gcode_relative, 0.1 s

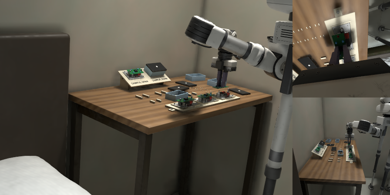R 547 -73 70, 0 1 -100, -100 1 0, 13. Base. Camera -472 1489 480, 67 -70 -27, -70 -71 9

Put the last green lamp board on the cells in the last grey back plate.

G91 G1 X-3.9 Y-2.1 Z-0.8 A0.1 B0.1 C0.2 S10.1
